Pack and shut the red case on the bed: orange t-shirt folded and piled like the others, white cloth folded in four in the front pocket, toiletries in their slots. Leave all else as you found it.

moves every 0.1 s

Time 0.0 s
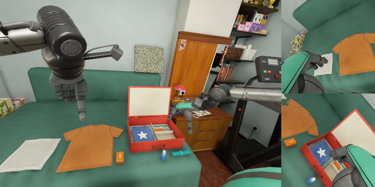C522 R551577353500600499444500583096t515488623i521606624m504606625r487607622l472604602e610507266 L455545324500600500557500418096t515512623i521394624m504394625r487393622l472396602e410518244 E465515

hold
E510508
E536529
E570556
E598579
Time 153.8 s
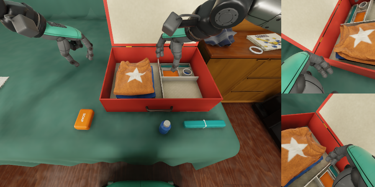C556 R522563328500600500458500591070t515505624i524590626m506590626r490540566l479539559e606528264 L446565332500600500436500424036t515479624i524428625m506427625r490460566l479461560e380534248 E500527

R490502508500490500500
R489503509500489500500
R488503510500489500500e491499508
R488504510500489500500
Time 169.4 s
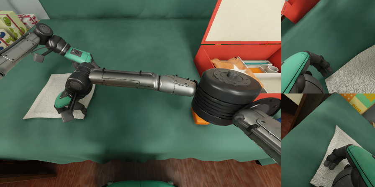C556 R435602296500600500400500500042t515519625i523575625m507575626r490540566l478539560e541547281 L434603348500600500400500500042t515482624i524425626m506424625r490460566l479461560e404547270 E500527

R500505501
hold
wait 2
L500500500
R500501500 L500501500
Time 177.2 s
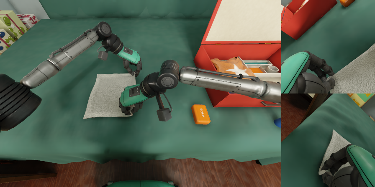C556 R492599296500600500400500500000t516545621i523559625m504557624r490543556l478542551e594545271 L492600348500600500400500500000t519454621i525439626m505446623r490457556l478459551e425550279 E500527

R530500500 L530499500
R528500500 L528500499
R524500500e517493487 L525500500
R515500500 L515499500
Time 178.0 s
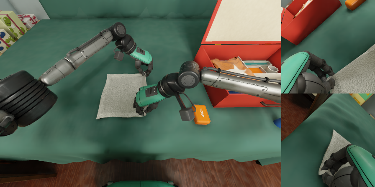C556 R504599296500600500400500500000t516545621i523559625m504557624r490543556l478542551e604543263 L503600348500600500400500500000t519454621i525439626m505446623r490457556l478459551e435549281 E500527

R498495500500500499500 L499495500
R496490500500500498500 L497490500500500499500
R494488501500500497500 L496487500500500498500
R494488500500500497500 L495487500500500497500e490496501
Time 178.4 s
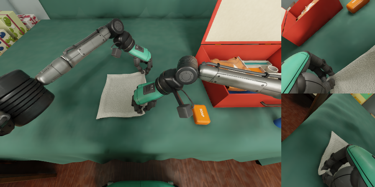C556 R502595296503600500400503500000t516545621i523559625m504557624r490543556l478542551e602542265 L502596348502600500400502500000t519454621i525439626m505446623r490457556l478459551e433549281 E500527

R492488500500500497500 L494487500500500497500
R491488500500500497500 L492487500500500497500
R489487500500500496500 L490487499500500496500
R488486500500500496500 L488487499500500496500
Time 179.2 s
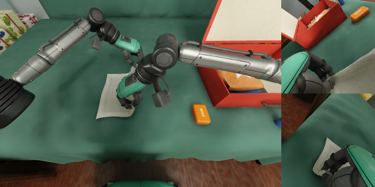C556 R492586296515599500401515500000t516545622i523559625m504557624r490543556l478542551e590537275 L492587348515599500401515500000t519454621i525439626m505446624r490457556l478459551e423548279 E500527

R483497499501500494500 L483497500500500494500
R482498500501500494500 L482498500500500494500
R482499500500500493500t503525486 L482500499500500494500
R482499500500500493500 L482500499500500493500
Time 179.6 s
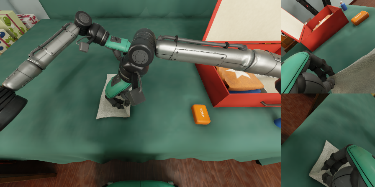C556 R485585296525597500403525500000t516545622i523559625m504557624r490543556l478542551e580534280 L485586348524597500403524500000t519454621i525439626m505446624r490457556l478459551e418551276 E500527

R481500499500500493500 L482500500500500493500
R481501499500500494500m501486493 L481500500500500493500
R481503499500500494500 L481502500500500493500
R481505499501500493500 L481506500500500493500
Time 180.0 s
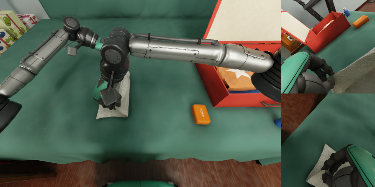C556 R477586296534594500406534500000t517545622i524559625m506557624r490543556l478542551e568532284 L478587348534594500406534500000t519453621i525439626m505446624r490457556l478459551e414553273 E500527

R482508499501500493500 L482509500500500493500
R482510500500500493500 L483510500500500493500
R484511500500500494500e473498502 L484511500500500495500
R485511500500500496500 L485511500500500496500
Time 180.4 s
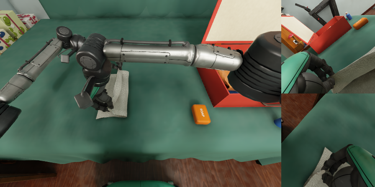C556 R471590296543590500410543500000t517545622i524558625m506557624r490543556l478542551e556532285 L471591348542591500409542500000t519453621i525439626m505446624r490457556l478459551e412556271 E500527

R486511499501500497500 L486511500500500496500e498501498
R487511499500500497500 L487511500500500497500
R488511499500500497500 L488511500500500498500
R490511500 L490511499500500498500
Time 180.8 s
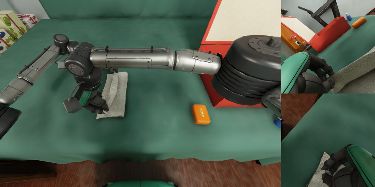C556 R466595296546589500411546500000t517545622i524558625m506557624r490543556l478542551e547533285 L466596349546589500411546500000t519453621i525439626m505446624r490457556l478459551e412557270 E500527

R491511500501500499500 L491511500500500498500
R492511500501500499500e489510497 L492511500
R492510499500500499500e490513497 L493510500500500499500
R494509499e492512497 L494508500
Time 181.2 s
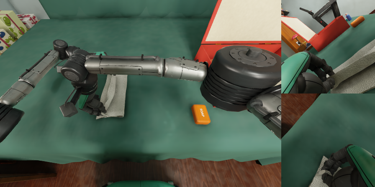C556 R462600296548588500412548500000t517545622i524558625m506557624r490543556l478542551e542537284 L462601348548588500412548500000t519453621i525439626m505446624r490457556l478459551e413558270 E500527

R497506500 L497505500
R499501500
hold
hold
hold
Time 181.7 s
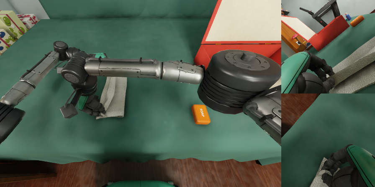C556 R461601296548588500412548500000t517545622i524558625m506557624r490543556l478542551e542538283 L462602348548588500412548500000t519453621i525439626m505446624r490457556l478459551e414558271 E500527

R502499499500500501500 L502499500500500502500
R504499499500500503500 L504499500500500504500
R505499499500500505500 L506499499500500505500
R506499499500500506500 L506500499500500505500
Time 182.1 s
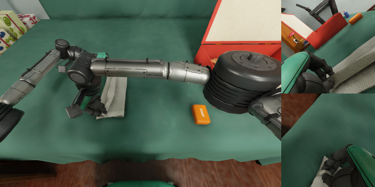C556 R463601296543590500410543500000t517545622i524558625m506557624r490543556l478542551e545539284 L463602348543590500410543500000t519453621i525439626m505446624r490457556l478459551e413558271 E500527

R506499499500500506500 L506500499500500505500
R507499499500500505500 L507499500500500506500
R506499499500500505500 L506499499500500506500
R505500499500500504500 L505499499501500504500
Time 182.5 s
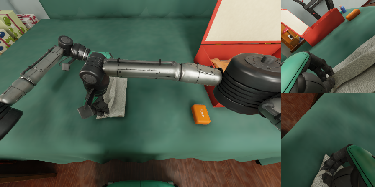C556 R465601296536593500407536500000t517545622i524558625m506557624r490543556l478542551e552541284 L466602348535594500406535500000t519453621i525439626m505446623r490457556l478459551e413557271 E500527

R503500499 L503500500500500502500
L501500500
hold
hold
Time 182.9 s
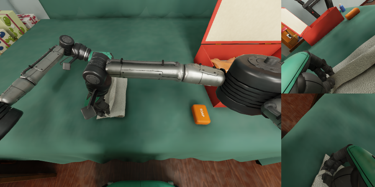C556 R466601296535594500406535500000t517545622i524558625m506557624r490543556l478542551e554541284 L466602348534594500406534500000t519453621i525439626m505446623r490457556l478459551e413557271 E500527

R499499500500500502500t502523488i497484493m499487493l500500501 L499499500500500501500t500479489i496519492m501511494r500500501
R499499500500500503500t500510496i498491497m500493497r500499502l501498502 L499499500500500503500t498492497i497512496m501505498r500501502l500500502
R499500500500500504500t499494501i499499499m501501500r500498507l500499504 L499499500501500504500t496508502i498504498m501497501r500502505l501503505
R498500500500500504500t498488503i500501500m501503501r500498505l501499505 L498499500501500504500t495512503i499502499m500495501r500502508l500502504
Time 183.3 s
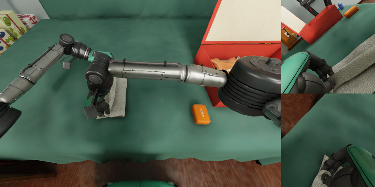C556 R465601296531595500405531500002t517542622i524560626m506558625r490541560l478540554e555542284 L465602348531595500405531500000t519456622i524439626m506445624r490459560l478461555e412556271 E500527

R498499499500500504500t497484503i500503500m501507501l500499503 L497499499500500504500t495517503i499499499m501490502
R498499499500500504500m500505501r500500502l500500502 L497499499500500504500t495513502i500499499m501493501r500500504l501500502
R498499500500500505500t499493500i500505500m500505500l500500502 L498499499500500505500t499509501i500495500m500491501r500500502l501500502
R498499500500501505500t500499500i500502500m500501500r500500502 L498499500500500505500t500502500m500497500
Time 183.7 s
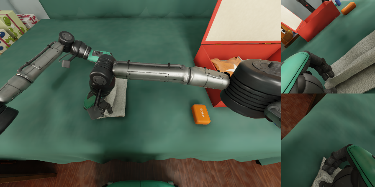C556 R464601296525597500403525500021t514528625i524564626m506564625r490541563l478540557e557543283 L464601348524597500403524500021t514472625i524436625m506434626r490459565l479461557e411555271 E500527

R497499500500501505500t501498500i500504500m500504500r500500502l501500502 L498499500500500505500t501502500i500495500m500497500l500500502
R497500500500500505500i500502500m500502500r500500502 L498499500500500504500i500498500
R498500500500500504500t500496500i500504500m500504500r500500502 L498499499500500504500t500504500i500496500m500497500
R499500500500500504500t500499500i500502500m500501500l500499501 L498499499500500504500t500502500i500498500m500499500
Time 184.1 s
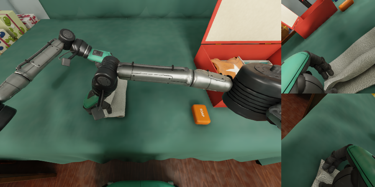C556 R462601296519598500402519500027t515526625i524567626m506567625r490540566l479540559e560545283 L463601348518598500402518500027t515474625i524432625m507432625r490460566l478461559e411554271 E500527

R498499500500500504500t500496500i500505500m500505500 L498499500500500504500t500504500i500496500m500496500
R498499500500500503500 L498499500500500503500
Rm500503500
R500500499500500501500l501500500
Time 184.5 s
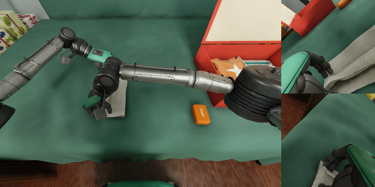C556 R462601296515599500401515500034t515523625i524572626m506571625r490540566l478539560e561546282 L462601348515599500401515500033t515477625i524429625m507428626r490460566l478461559e410554271 E500527

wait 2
R500499500
hold
R498500502500500501500 L499500499500500502500
R496500504500500503500 L497500498500500503500
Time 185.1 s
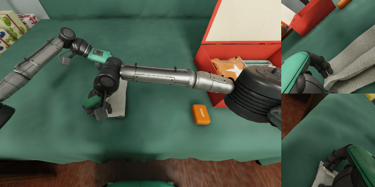C556 R461601296514599500401514500034t515523625i524572626m506571625r490540566l479539560e561547282 L462601348514599500401514500033t515477625i524429625m507428626r490460566l478461559e410553271 E500527

R495501504500500504500 L495500497500500504500
R495501504500500504500 L494500496500500505500
R494501505500500504500 L494500497500500505500
R493500505500499504500 L494500497500500504500
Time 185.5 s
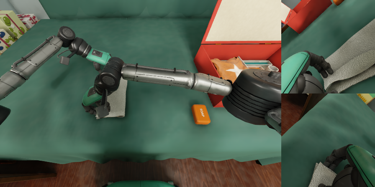C556 R459601298508600500400508500034t515523625i524572626m506571625r490540566l479539560e561548282 L459602347508600500400508500033t515477625i524429625m507428626r490460566l478461559e409553271 E500527

R493500504500499504500 L493500497500500503500
R492500503500500503500 L492500496500500503500e493496498
R492500503500500502500 L492500496e493496498
R491500504500500502500 L491500496500500502500
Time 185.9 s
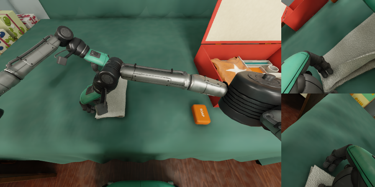C556 R456601299504600499400504499034t515523625i524572626m506571625r490540566l479539560e559550281 L456602345504600500400504500033t515477625i524429625m507428626r490460566l478461559e406551270 E500527

R491500504501500502500 L491500496
R490500503501500502500 L491500496500500502500
R491500503 L491500497
R491500502500500501500 L491500497500500501500
